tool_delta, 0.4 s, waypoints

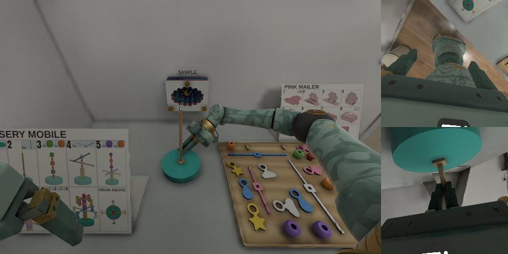R -31 378 385, -72 51 -47, 56 1 -83, 9. L -205 213 38, 0 100 0, 89 0 46, 110. Base. Head -27 34. Camera 472, 0 57 82, 100 0 0

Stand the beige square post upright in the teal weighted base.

R514553473485499492491 L500500500500500500500 B500500500
